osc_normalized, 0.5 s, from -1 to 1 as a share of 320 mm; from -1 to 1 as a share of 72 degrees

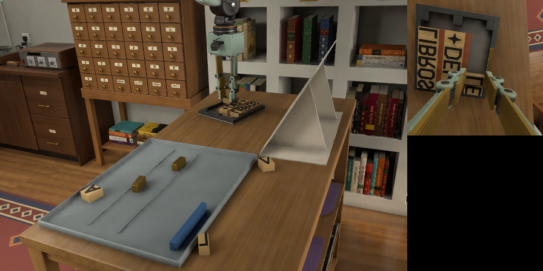R 916 -561 53, 0 0 -100, 32 95 0, 41. Camera -442 -1117 533, 82 40 -41, 42 -91 -6

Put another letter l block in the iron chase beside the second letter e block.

[0.015, -0.004, -0.014, -0.004, -0.002, 0.000, 0.58]
